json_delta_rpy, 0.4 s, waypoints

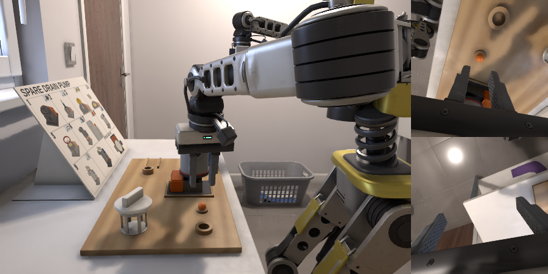R 298 -358 1060, 0 0 -100, 0 100 0, 110. L 380 192 886, 4 -13 -99, 95 32 -1, 30. Base. Camera 326 761 1130, 8 -96 -26, -100 -9 2

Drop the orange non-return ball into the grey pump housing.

{"right": {"position": {"x": 0.0, "y": -0.1, "z": -0.1}}, "left": {"position": {"x": -0.1, "y": 0.1, "z": -24.1}, "rotation": {"roll": 0.0, "pitch": -0.2, "yaw": 0.0}}}
